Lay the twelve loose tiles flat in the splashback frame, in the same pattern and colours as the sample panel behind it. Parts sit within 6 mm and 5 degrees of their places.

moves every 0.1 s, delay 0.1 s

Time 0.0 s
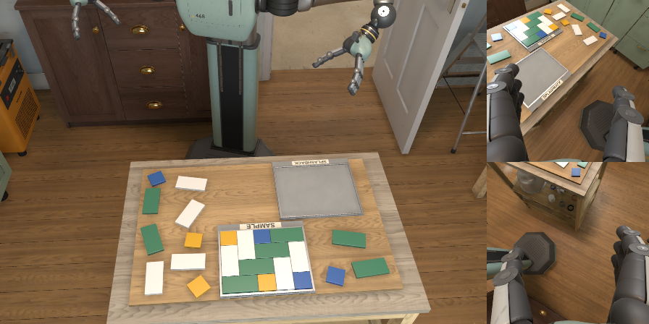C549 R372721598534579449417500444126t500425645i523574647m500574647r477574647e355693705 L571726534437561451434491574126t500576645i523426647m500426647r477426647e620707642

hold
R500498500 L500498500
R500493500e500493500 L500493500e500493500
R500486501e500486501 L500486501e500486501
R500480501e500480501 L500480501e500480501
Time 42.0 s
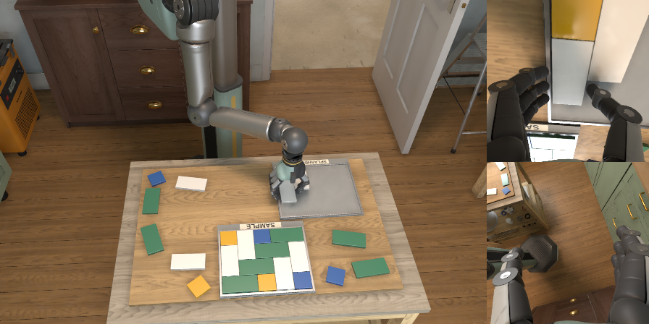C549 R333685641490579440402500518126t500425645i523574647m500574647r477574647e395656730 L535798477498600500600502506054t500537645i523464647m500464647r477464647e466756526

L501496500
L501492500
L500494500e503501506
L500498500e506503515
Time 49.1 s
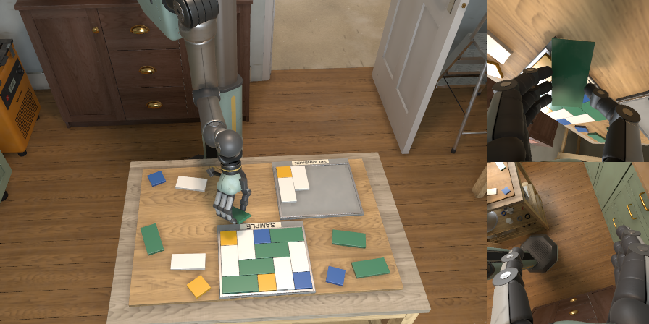C549 R333685641490579440402501518126t500425645i523574647m500574647r477574647e395656730 L496786447508594467565520573045t500533645i523470647m500470647r477470646e468757548

L566500514499478500500
L565500518499478500500
L563499522500479501500
L562500527502479502500e522498490
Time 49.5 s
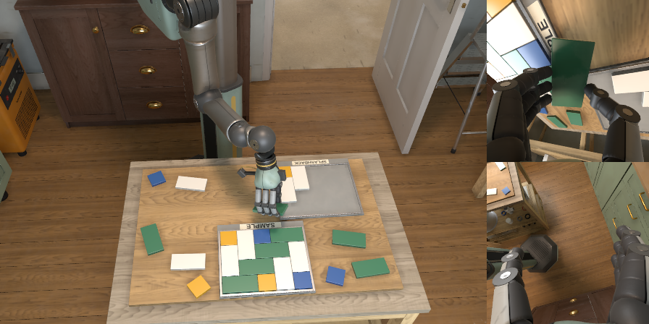C549 R333685641490579440402501518126t500425645i523574647m500574647r477574647e395656730 L526786454518594470538522590045t500533645i523470647m500470647r477470646e470758544

L558502529504479504500e530497490
L553507530508481508500e536494488
L545512527511484512500e539492485
L534513522511487513500e537490484
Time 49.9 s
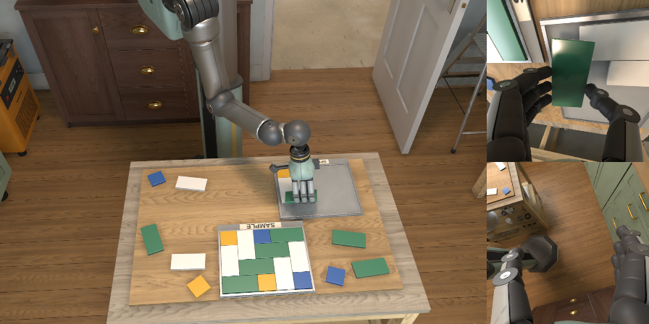C549 R333685642490579440402501518126t500425645i523574647m500574647r477574647e395656730 L550789467515597483508516598045t500533645i523470647m500470647r477470646e481756538

L524512516511491513500
L513509509507495509500
L505506504503498504500
L501502501501499501500
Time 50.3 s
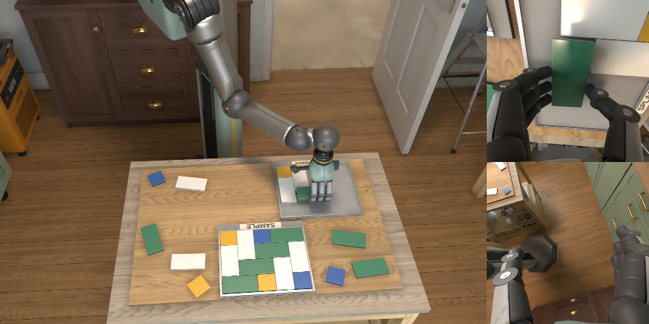C549 R334685641490579440402500518126t500425645i523574647m500574647r477574647e395656730 L559794473500600497495503600045t500533645i523470647m500470647r477470646e494752531

L500499500501500500500
hold
L500500500
L500501500
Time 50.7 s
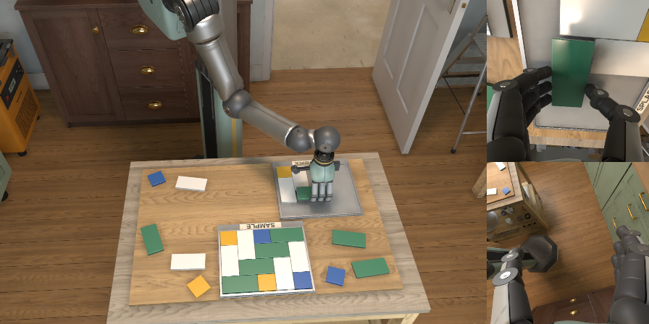C549 R333685641490579440402500518126t500425645i523574647m500574647r477574647e395656730 L559794473500600498495502600045t500533645i523470647m500470647r477470646e495752531

L500504501500499500500
L501508502
L501508502500499500500
L499505502
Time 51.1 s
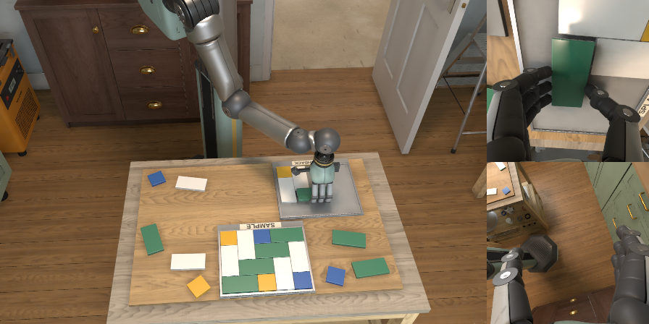C549 R333685641490579440402500518126t500425645i523574647m500574647r477574647e395656730 L559797473500600498494502600045t500533645i523470647m500470647r477470646e494752531

L497502503
L495501504t500491498i500505499m500505499r500504500
L496502503t500497500i500502500m500502500r500501500
L499503501t500501500i500499500m500499500r500499500
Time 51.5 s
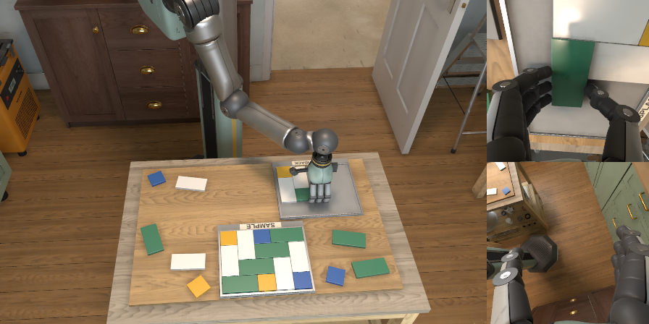C549 R333685641490579440402500518126t500425645i523574647m500574647r477574647e395656730 L558798475500600498493502600045t500533645i523470647m500470647r477470646e493752532

L500503500
L500502500t500501500i500499500m500499500r500499500
Lt500501500i500499500m500499500r500499500
Lt500503500i500497500m500497500r500497500
Lt500505500i500494500m500495500r500495500
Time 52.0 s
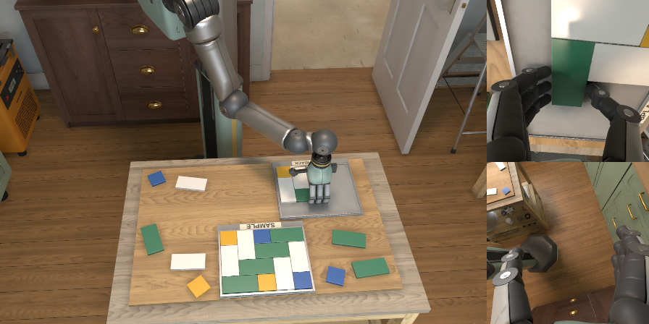C549 R333685642490579440402500518126t500425645i523574647m500574647r477574647e395656730 L558799475500600498493502600049t500535645i523468647m500468647r477468646e492753532

Lt500504500m500495500
Lt500502500
L500498500
L500493500
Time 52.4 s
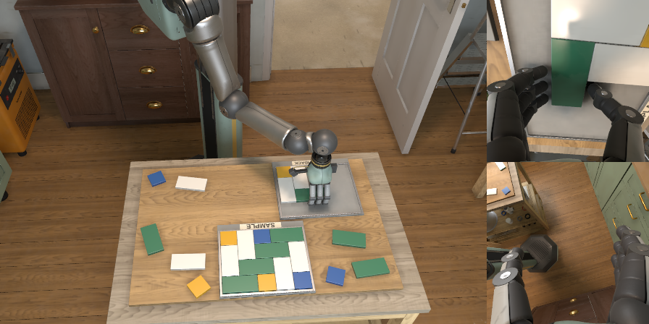C549 R333685641490579440402500518126t500425645i523574647m500574647r477574647e395656730 L558799475500600498493502600057t500538645i523463647m500464647r477464646e492753532

L499488499499500499500t500501500m500499500r500499500
L497484498498499498500
L491481493496498495500
L481480484491497490500
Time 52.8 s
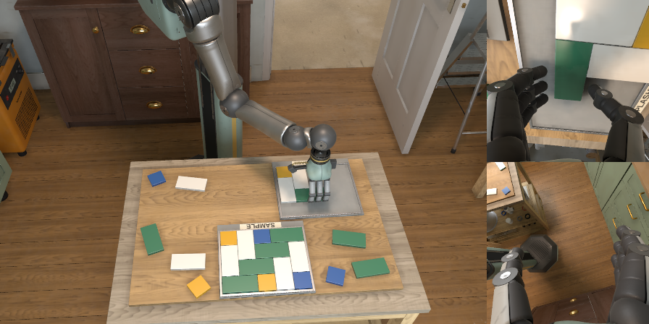C549 R333685641490579440402500518126t500425645i523574647m500574647r477574647e395656730 L557793474503600496492504600058t500539645i523463647m500463647r477463646e492753533

L469483474487495489500
L458488466485493490500
L454493461486492494500
L454498459488492499500
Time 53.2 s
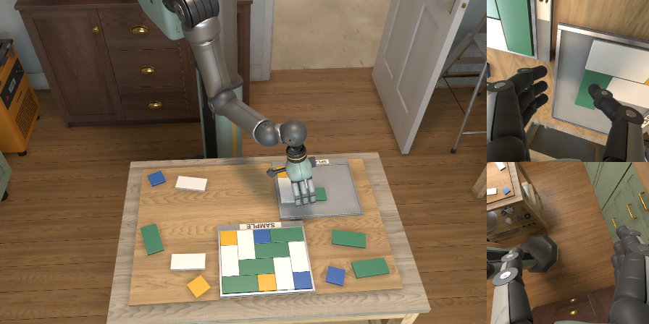C549 R333685642490579440402500518126t500425645i523574647m500574647r477574647e395656730 L542787462518596478486525596058t500539645i523463647m500463647r477463646e482756539

L455500458491492503500
L455501458493493505500
L456501459495493507500
L454500458496493508500
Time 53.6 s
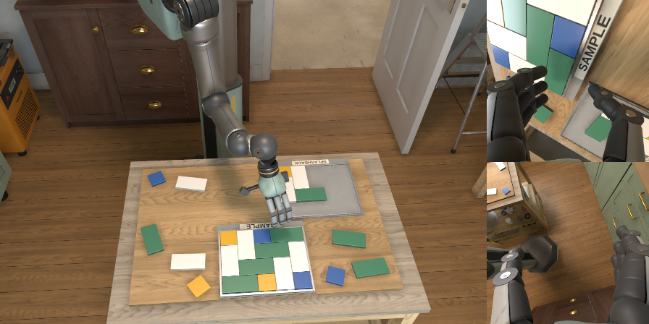C549 R333685641490579440402500518126t500425645i523574647m500574647r477574647e395656730 L521787443517593468473536589058t500539645i523463647m500463647r477463646e477757537

L454499458496493507500
L454500459496493507500
L455500459496493508500
L455499458497493508500e478492463
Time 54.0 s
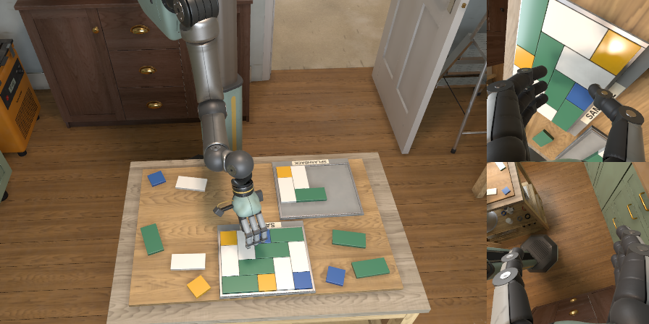C549 R333685641490579440402500518126t500425645i523574647m500574647r477574647e395656730 L500787425511593464460537584058t500539645i523463647m500463647r477463646e475755526

L455501459499492508500e480488460
L455504459503492507500e481484458
L457508460509493507500e487476450
L462510464517494506500e493467442
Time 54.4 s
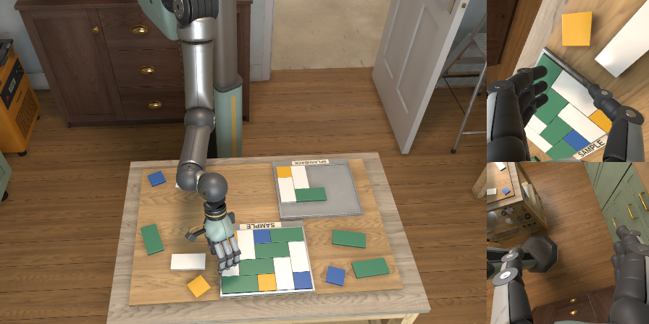C549 R333685641490579440402501518126t500425645i523574647m500574647r477574647e395656730 L480788407505595468446530579058t500539645i523463647m500463647r477463646e466750509

L471512471520495504500e493461443
L481513479518495502500
L487511487513497502500
L493507495506499501500
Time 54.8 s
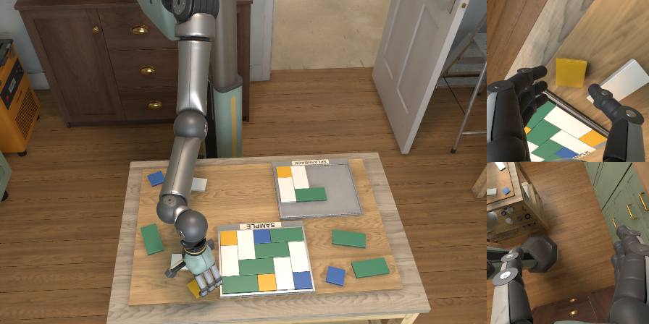C549 R333685641490579440402500518126t500425645i523574647m500574647r477574647e395656730 L467794395502600495439505579058t500539645i523463647m500463647r477463646e462733485

L497504500502500501500
hold
hold
hold
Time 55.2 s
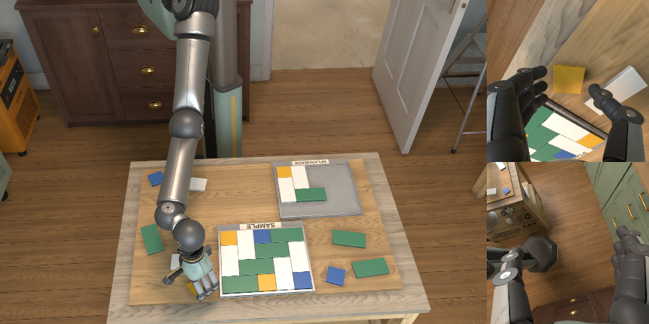C549 R333685641490579440402500518126t500425645i523574647m500574647r477574647e395656730 L466796394501600499438502579058t500539645i523463647m500463647r477463646e460728479

hold
hold
hold
L501498502
hold
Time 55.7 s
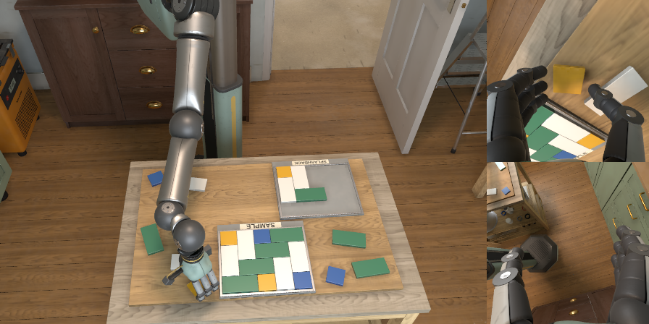C549 R333685641490579440402500518126t500425645i523574647m500574647r477574647e395656730 L466796394501600498438502579058t500539645i523463647m500463647r477463646e459728480

hold
hold
L501506500
L501513500
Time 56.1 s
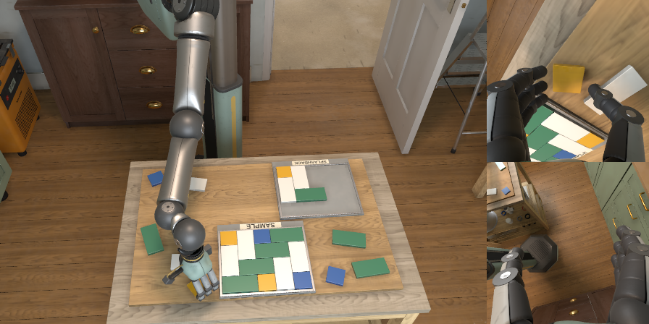C549 R333685641490579440402500518126t500425645i523574647m500574647r477574647e395656730 L466796395501600498438502579058t500539645i523463647m500463647r477463646e460728480

L500513501
L500509501t500498500i500502500m500502500r500502500
L501505501t500497500r500501500
Lt500493499i500503500m500503500r500503500
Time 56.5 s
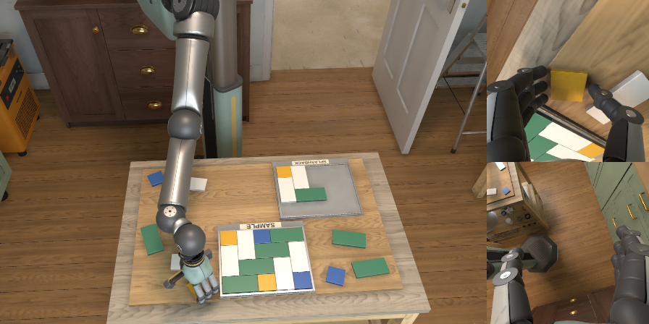C549 R333685641490579440402500518126t500425645i523574647m500574647r477574647e395656730 L466801394501600499438502579057t500539645i523464647m500463647r477464646e458728479

L501501501t500497500i500503500
L501502500t500495500i500505500m500505500r500505500
Lt500495500i500505500m500505500r500505500
Li500506500m500505500r500505500
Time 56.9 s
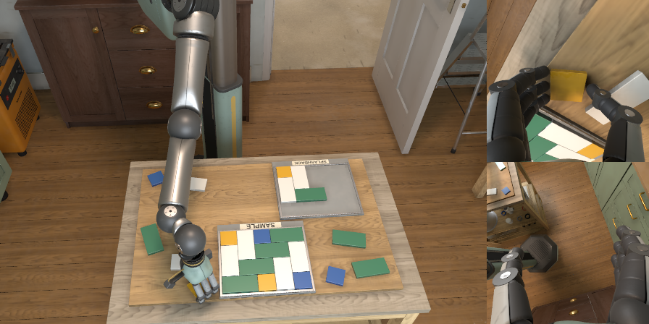C549 R333685642490579440402500518126t500425645i523574647m500574647r477574647e395656730 L466801395501600499438501579051t500536645i523467647m500467647r477467646e458727479

Lt500495500m500504500r500504500
Lt500499500i500501500m500501500r500500501
Lt500494499i500502499m500502499r500501500
Lt500489498i500504499m500504499r500504499
L501501501t500486498i500506499m500506499r500506499
L502497500t500487497i500505499r500505499
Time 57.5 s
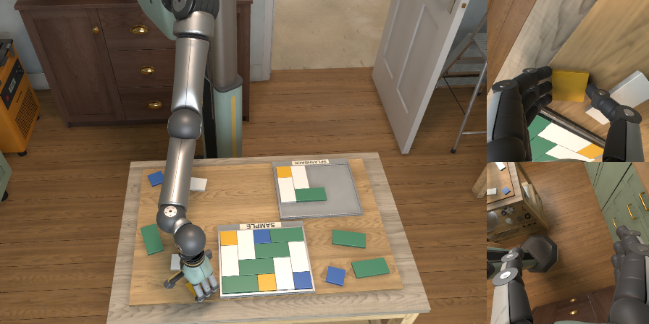C549 R333685641490579440402501518126t500425645i523574647m500574647r477574647e395656730 L466801395500600499438501579046t500534645i523470647m500470646r477470647e458727479

L502491500i500507499m500507499r500506499
L503484502499500499500r500507499
L507480505497499499500
L516480512491496500500t500488498
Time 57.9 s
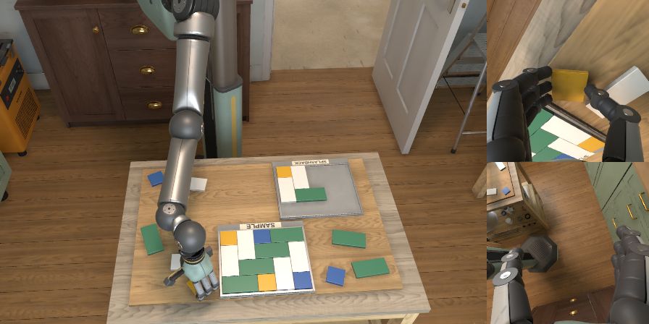C549 R333685641490579440402500518126t500425645i523574647m500574647r477574647e395656730 L467797395501600498438503579045t500533645i523470647m500470647r477470647e459729480

L525480521485493500500
L537483531482489499500
L548484538481486499500
L555489541485484499500
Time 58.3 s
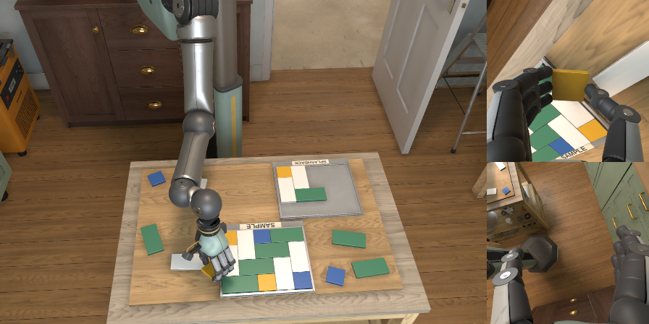C549 R333685641490579440402500518126t500425645i523574647m500574647r477574647e395656730 L480789404504597475429520567045t500533645i523470647m500471647r477471647e466743496

L557494542491483499500
L556498540496484499500
L557500539499484500500
L557501540501484500500
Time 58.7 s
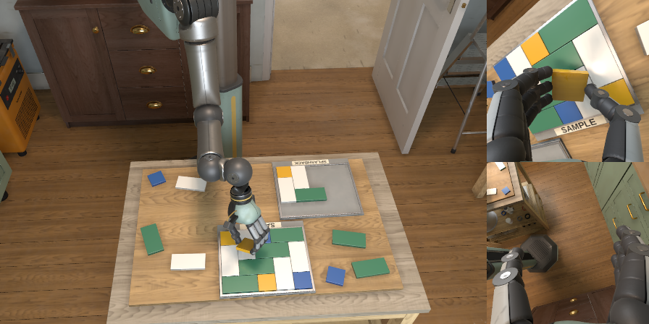C549 R333685641490579440402501518126t500425645i523574647m500574647r477574647e395656730 L505786422512593465415528545045t500533645i523471647m500471647r477471647e472752515

L557500540501483500500
L556500539500484500500
L555500539501484500500
L554500539503484501500
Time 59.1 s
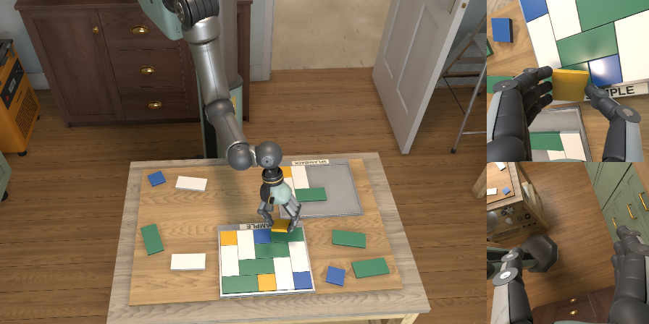C549 R333685641490579440402500518126t500425645i523574647m500574647r477574647e395656730 L530786439519593469407527523045t500533645i523471647m500471647r477471647e481754524

L555502538505484503500
L551506534508485507500
L546511530512487511500
L537513523513490513500
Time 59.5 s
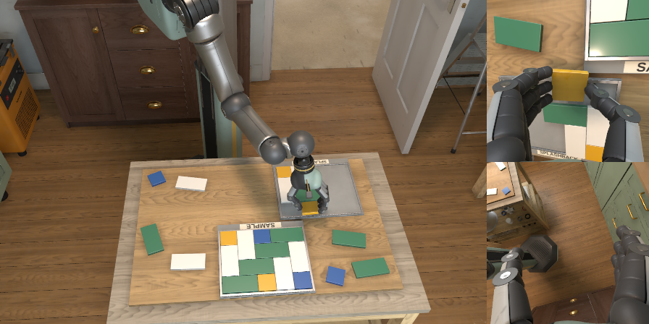C549 R333685642490579440402501518126t500425645i523574647m500574647r477574647e395656730 L553788455518597483402519503045t500533645i523471647m500471647r477471647e494751527

L526513516512493513500
L515510510509496509500
L506506505504498504500
L501503502
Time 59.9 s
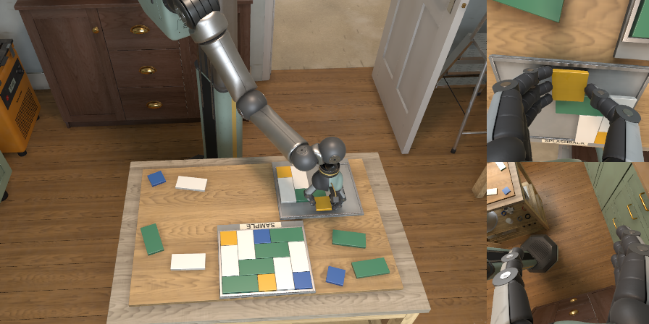C549 R334685641490579440402500518126t500425645i523574647m500574647r477574647e395656730 L563794462503600500400503495045t500533645i523471647m500471647r477471647e506744521

L499500500500500500500
hold
hold
hold
hold
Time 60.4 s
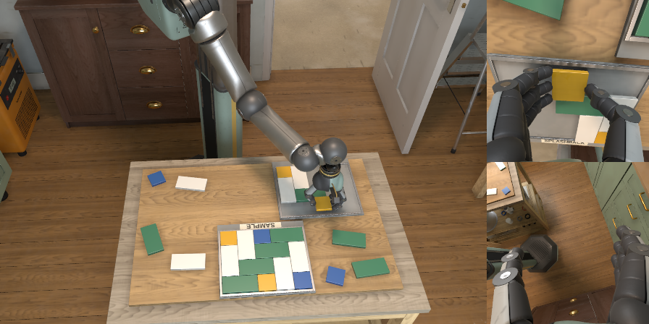C549 R333685641490579440402500518126t500425645i523574647m500574647r477574647e395656730 L563794462502600500400502495045t500533645i523471647m500471647r477471647e506744520

L500500500
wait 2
L499504500
L499508500500501500500
L499508500
L499504500
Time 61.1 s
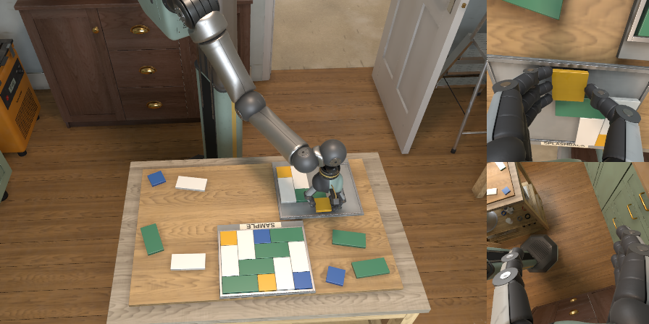C549 R333685641490579440402500518126t500425645i523574647m500574647r477574647e395656730 L563796462502600500400502495045t500533645i523471647m500471647r477471647e505744520

L498501502
L497501504t500490498i500504499m500505499r500504499
Lt500497500i500502500m500502500r500502500
L499500500t500501500i500499500m500499500r500499500
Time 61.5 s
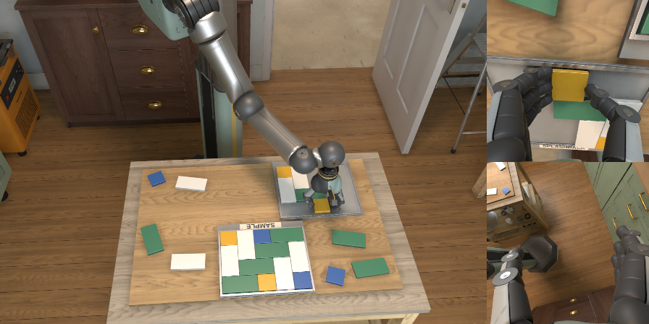C549 R333685641490579440402500518126t500425645i523574647m500574647r477574647e395656730 L562798463502600500400502496045t500533645i523470647m500471647r477471647e504745520

hold
L500501500t500501500i500499500m500499500r500499500
Li500499500m500499500r500499500
Lt500504500i500494500m500494500r500494500
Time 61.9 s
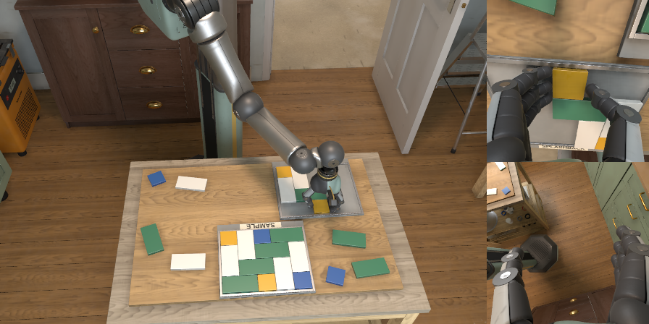C549 R333685641490579440402500518126t500425645i523574647m500574647r477574647e395656730 L562798463502600500400502496047t500535645i523469647m500470647r477470647e503745520

Lt500505500i500494500m500494500r500494500
Lt500504500m500495500r500495500
Lt500501500
L500496500
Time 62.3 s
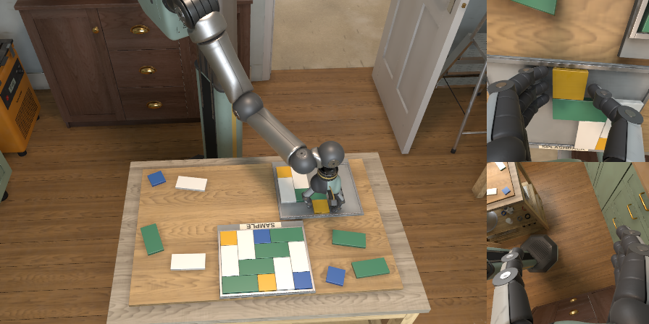C549 R333685641490579440402500518126t500425645i523574647m500574647r477574647e395656730 L562798463502600500400502496056t500538645i523464647m500464647r477464647e503745520

L499492500i500499500r500499500
L498487500499501499500t500501500m500499500r500499500
L496483500498502497500
L486481498495508493500
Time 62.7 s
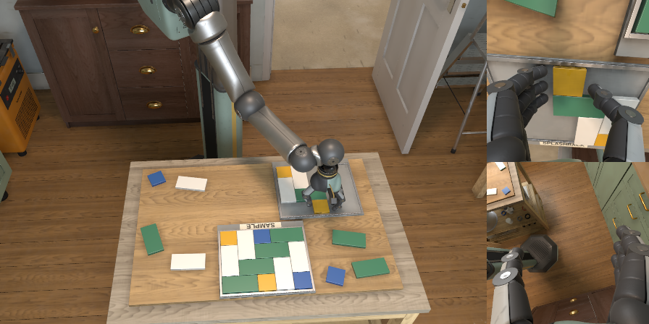C549 R333685641490579440402500518126t500425645i523574647m500574647r477574647e395656730 L561795463503600499400503496057t500539645i523463647m500463647r477463647e505745522

L471481495491517489500
L455485491490526486500
L444492488492532486500
L438498486495536487500
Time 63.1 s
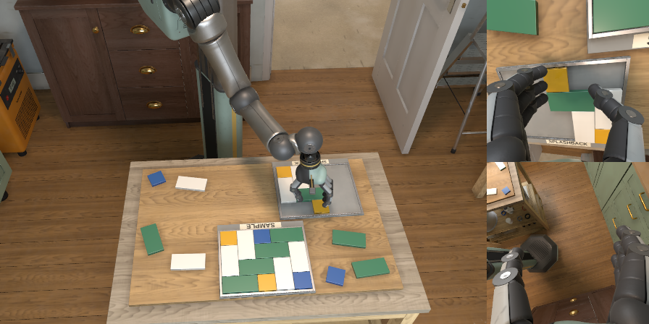C549 R334685641489579440402500518126t500425645i523574647m500574647r477574647e395656730 L550787460516598485404519519058t500539645i523463647m500463647r477463647e498751534

L438500485497537490500e462511520
L440501485500537492500e473507516
L440501486503537494500e483503514
L440501487504536495500e489501511
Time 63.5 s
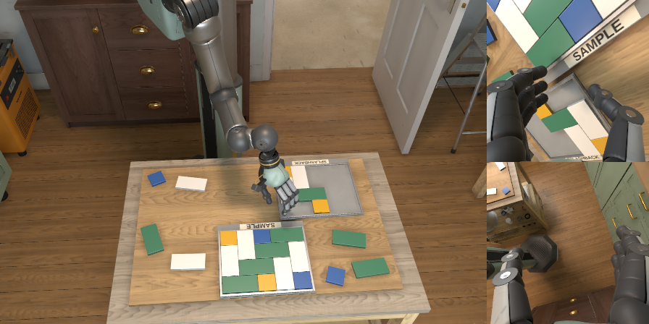C549 R333685642490579440402501518126t500425645i523574647m500574647r477574647e395656730 L523786454520593470432535565058t500539645i523463647m500463647r477463647e483756544

L440500488503536495500e491501508
L439500487503536495500e490502504
L439500487502537495500e490502501
L440501488501536495500e489502498
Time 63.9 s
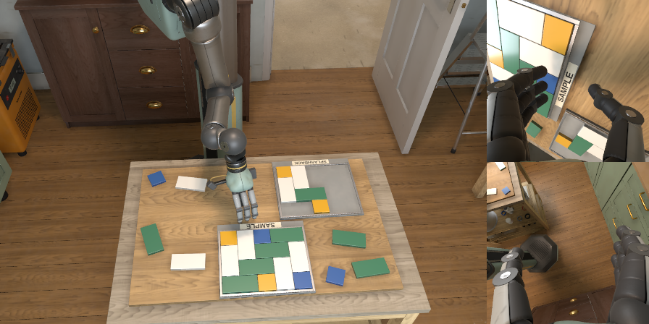C549 R333685642490579440402500518126t500425645i523574647m500574647r477574647e395656730 L495786449510594466481535592058t500539645i523463647m500463647r477463647e480756548

L439500488501536495500e487501496
L439500488501537494500
L440500489500536494500
L439502489501536494500
